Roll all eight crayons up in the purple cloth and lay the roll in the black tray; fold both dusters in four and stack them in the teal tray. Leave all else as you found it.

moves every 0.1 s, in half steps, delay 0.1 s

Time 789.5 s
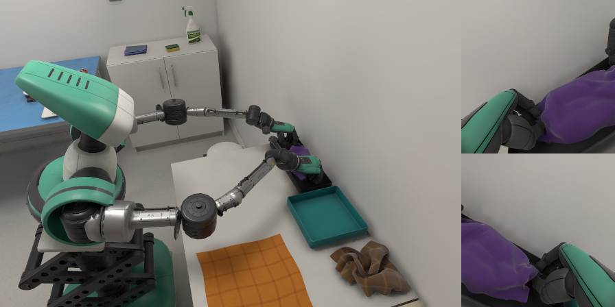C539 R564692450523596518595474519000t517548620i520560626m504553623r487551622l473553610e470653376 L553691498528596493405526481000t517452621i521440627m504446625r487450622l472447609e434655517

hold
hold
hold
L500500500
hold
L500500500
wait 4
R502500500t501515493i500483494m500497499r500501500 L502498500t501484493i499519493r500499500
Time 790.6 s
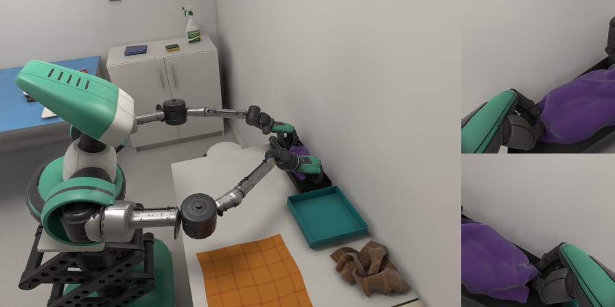C539 R564692450523596518595474519000t517548620i520560626m504553623r487551622l473553610e470653376 L553691498528596493405526481000t517452621i521440627m504446625r487450622l472447609e434655517

R504500501t500505498i500489496m500501500r500504500l499504500 L504498501t500494497i499512495m500501498r500496500l500496501
R504498501t499492502i500497498m500506501r500508500l500505500 L504498501t499508502i499504498m500496500r500492500l500493500
R504498501t498487504i499499499m500506502l501506499 L504500501t498512504i499502499m500496501r500492500
R502498500t498480504i500506500m500512502r500509500l500507500 Lt498519503i500496499m500490501r500491500l500492500
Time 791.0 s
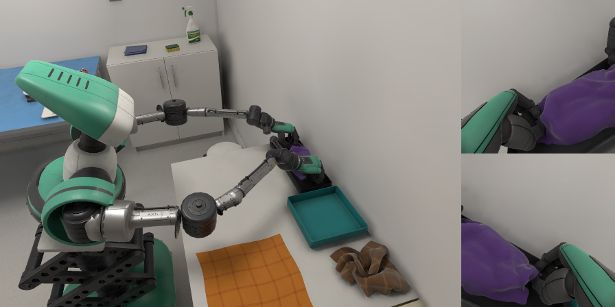C539 R565692450523596518595474519000t516544621i521559625m504556624r487557622l473557609e470653377 L554691498528596493405526481000t516456622i521441626m504443624r487444622l472442609e434655516

R502498500t499481502i500511500m500511501r500510500l500510500 L501498502t499522502i500489500m500488501r500488500l500489500
R502498499t500489500i500509500r500509500l500509500 L502498500t500512500i500491500m500491500
R502498500t500496500i500504500l500507500 L502498500t500504500l501493500
R502498500 L502498500
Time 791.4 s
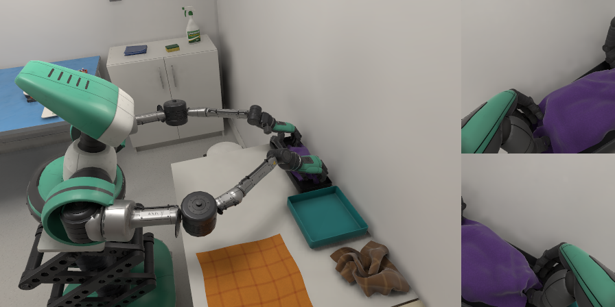C539 R566692450523596517595474519028t515525624i521567625m504567625r487567622l473567609e470653378 L555691498528596493405526481029t514476624i521433625m504432625r487433622l472432609e435654516

R502496500t500501500 L501496502
R502490499 L501490502e502488500
R501482496 L499484504
R501478494 L499482506
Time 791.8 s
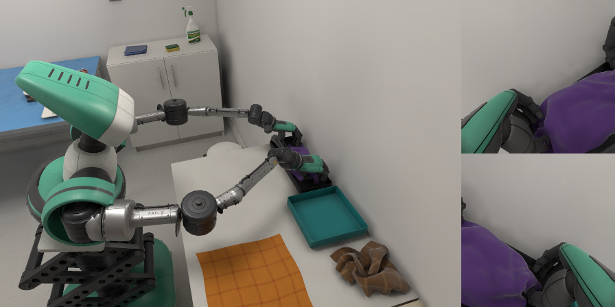C539 R566691451523596518595474519028t515525624i521568625m504568625r487569622l473570609e470653379 L555690499528596493405526481029t515475624i521432625m504431625r487431622l473429609e435653515

R499478494 L497480505
R497476495 L495476505
R495470495 L493470502
R495466495e502478492 L493466503
